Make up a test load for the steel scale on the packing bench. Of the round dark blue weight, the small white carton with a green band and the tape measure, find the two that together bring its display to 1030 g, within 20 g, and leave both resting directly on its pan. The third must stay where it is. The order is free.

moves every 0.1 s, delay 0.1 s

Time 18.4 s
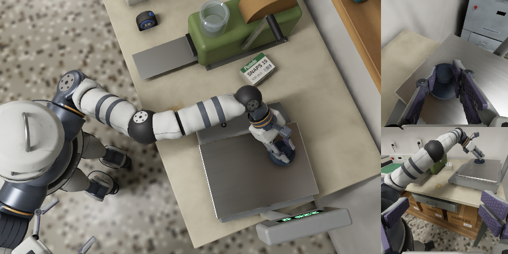C579 R429709235564535568569512429120e349724157 L569736280557567452435500424030e471705291

hold
hold
L500500500500500500524
hold
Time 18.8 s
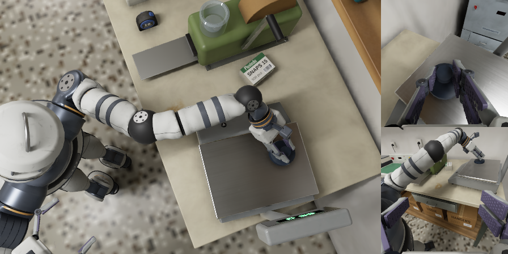C579 R429709235564535568569512429120e349724157 L569736280556567452435500424030e471705291

hold
hold
hold
hold
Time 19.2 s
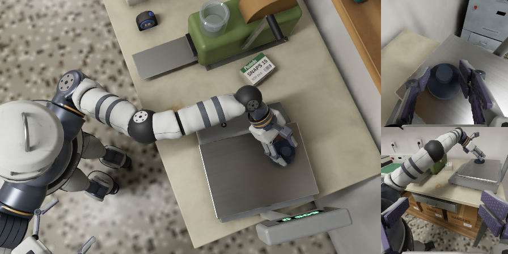C579 R428709235564535568569512429120e349724157 L569735280556567452435500424054e471705292

L499498501
L496491504
L493484508500500500509
L494477514499498500500
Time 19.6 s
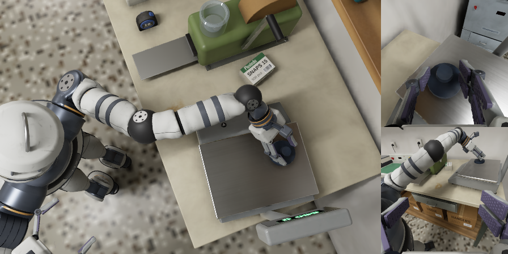C579 R429709235564535568569512429120e349724157 L568734281556567452435500424055e471704292

L498474519499494499540
L506477523498489496500
L512482524497484495540
L515487523497483495539
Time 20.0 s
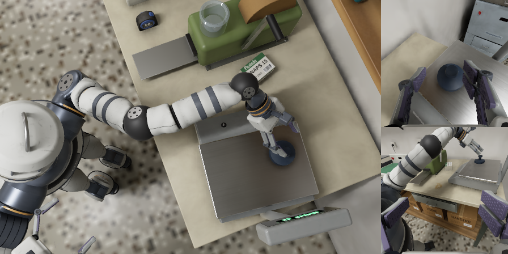C579 R428709235564535568569512429120e349724157 L567725288562565455441500419081e469699293

L514489520497485495500
L509494511498491497500
L503498504
hold
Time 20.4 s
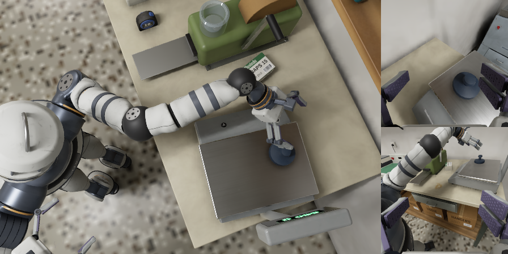C579 R428709235564535568569512429120e349724157 L573720296573559466458499409120e468699293

hold
hold
L501500500500499499500
L504501504499498498500
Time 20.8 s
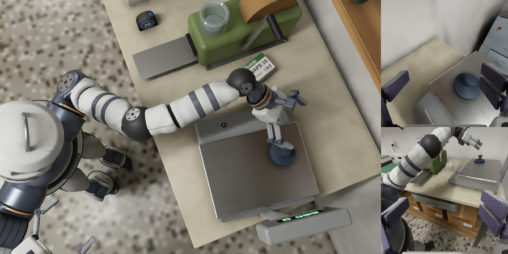C579 R428709235564535568569512429120e349724157 L573720296574559466459500409120e468699292

L509503510498497497500e502498506
L515507517497495496500e504497511
L519510523495492494500e505496513
L522513528494489492500e504495515
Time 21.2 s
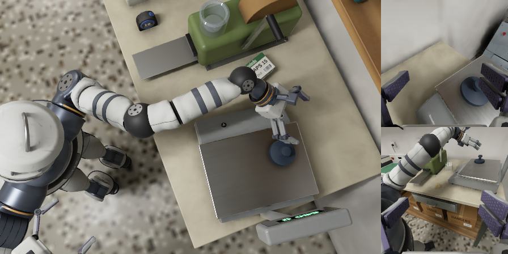C579 R428709235564535568569512429120e349724157 L577722301578554469464498407120e469699294

L522518533493485492500e505494518
L521524537493482493500e505494521
L516528539494480495500e505493524
L510534536495478498500e504493525
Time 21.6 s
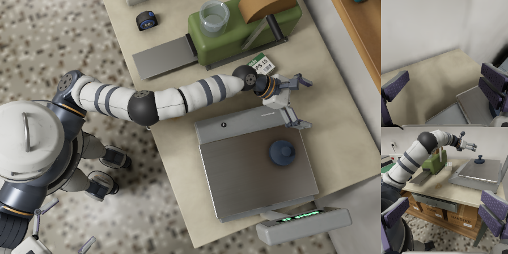C579 R428709235564535568569512429120e349724157 L587731314588543482484492402120e472697302

L502539531495477502500e504493527
L495537526497478505500e502492531
L489531523500480508500e502493535
L485520520503483509500e500493539
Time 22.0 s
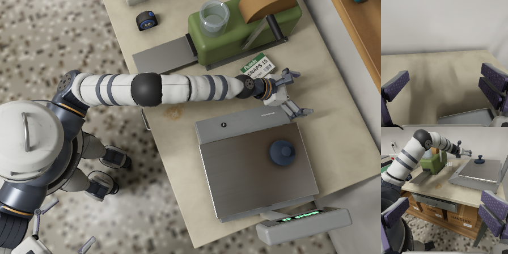C579 R429709235564535568569512429120e349724157 L587746327589546508515487402120e474695313

L482509516504486510500e499494543
L482500513503488509500e498498543
L483492512501490509500e498501540
L483486512500491509500e497503537
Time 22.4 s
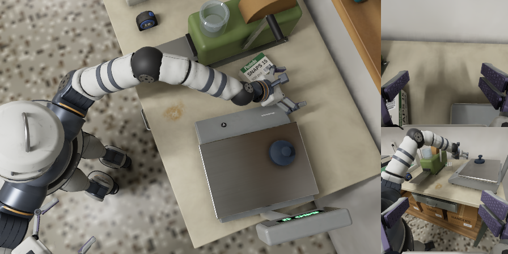C579 R428709235564535568569512429120e349724157 L580748333579555527536495407120e473693329

L483482513500492508500e497504533
L483482515499493507500e497505529
L485483515499494506500e497505523
L487486513499495505500e497505518
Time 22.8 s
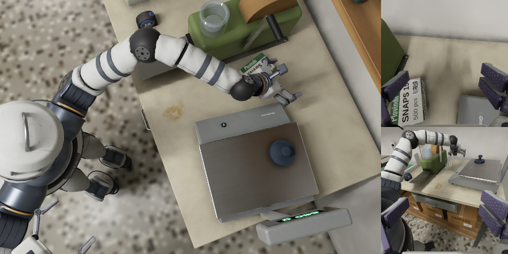C579 R428709235564535568569512429120e349724157 L573741338569564535546499411120e472694343

L490490510499497504500e498504513
L494494507499498503500e499503508
hold
L500500501500499500500
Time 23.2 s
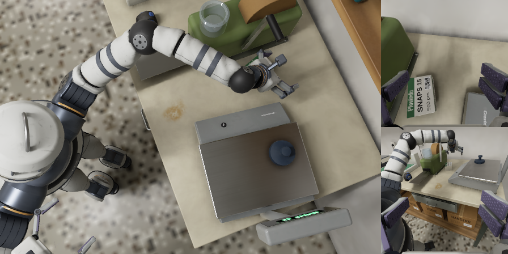C579 R428708235564535568569512429120e349724157 L570737342564567536549500413120e471695349

hold
hold
hold
L493505502500498500469
L484511505500496499500
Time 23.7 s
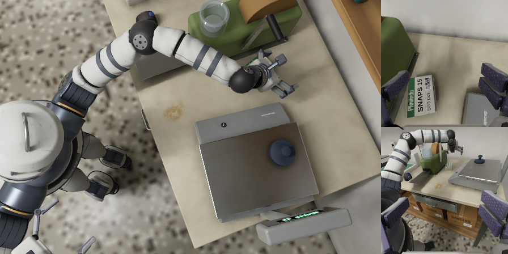C579 R428709235564535568569512429120e349724157 L570737342564567537550500413120e471695349

L475517508501494499500
L469521510501492499500
L467526511501490499500e491499515
L470529512501490499500e496508518
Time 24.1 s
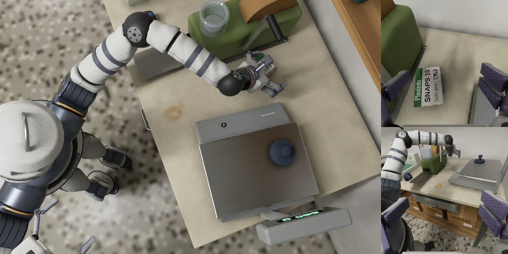C579 R428709235564535568569512429120e349724157 L561743345563565542556499417114e467693354

L481532511501493500500e502513514
L492534510e506513507
L500533508e508512502
L504529506e508512500
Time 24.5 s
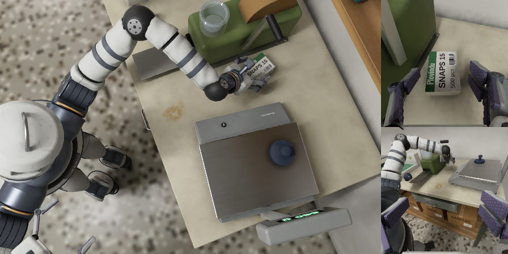C579 R428709235564535568569512429120e349724157 L552756349560564549564499423089e467697359

L504522504
L503517503
L502509501
hold
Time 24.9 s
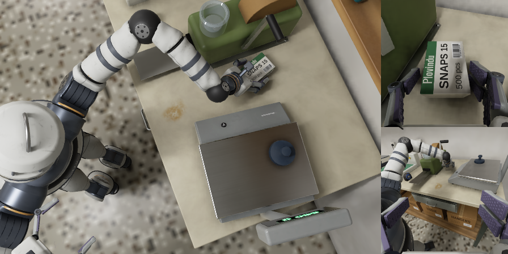C579 R428709235564535568569512429120e350724157 L554766351559564549564500423089e470701359

hold
L500499500500500500467
hold
hold
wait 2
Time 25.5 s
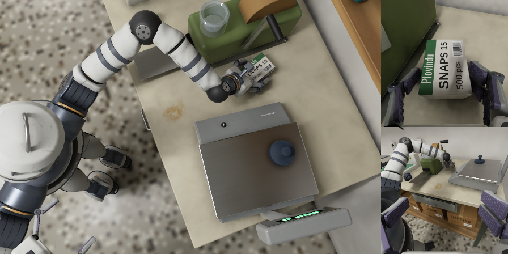C579 R428709235564535568569512429120e350724157 L554766352559564549564500423089e470701359

hold
hold
hold
L500499500
L500494500
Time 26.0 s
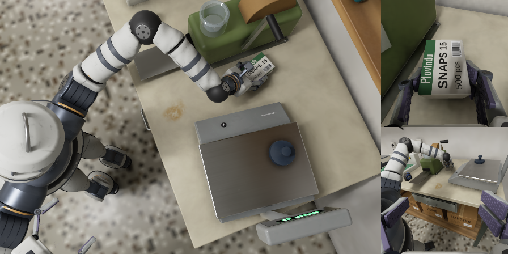C579 R428709235564535568569512429120e350724157 L554766351559564549564500423070e470701359

L500486500
L498476500
L496470499
L494470498e491492506
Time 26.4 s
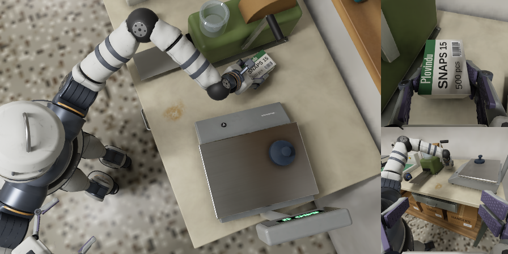C579 R429709235564535568569512429120e350724157 L553760352559564549564500423070e468699359

L494475498e494502512
L496485499e497505510
hold
hold
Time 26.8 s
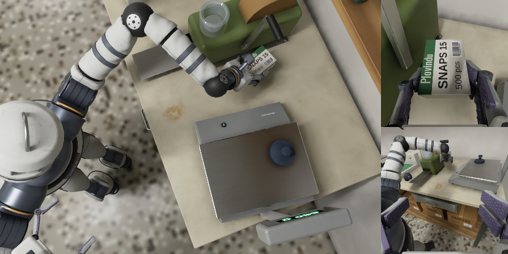C579 R429709235564535568569512429120e349724157 L551752351559565549564500423070e466698363

L500499500
hold
L499496495500502500500
L497491486500504500500e499500502
L494485474500507499500e499500501
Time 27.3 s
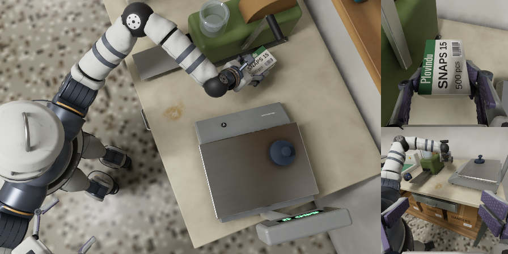C579 R429709235564535568569512429120e349724157 L551751350560565548562500422070e465698363

L493481464500510500500e500500500
L492478458501512500500e503502498
L491476453500513500500e505504497
L490478450500514500500e508507495
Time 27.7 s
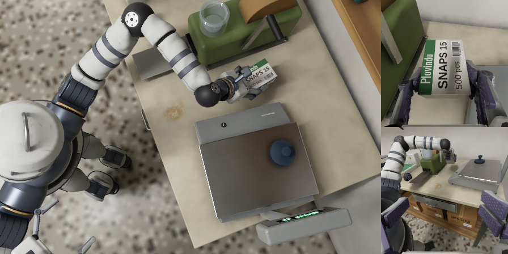C579 R429708235564535568569512429120e349724157 L548743335566564539551500414070e466698363

L490479450500514500500e511507491
L490480449500514499500e512507489
L489482448500514499500e513506486
L489485447500514500500e510500482
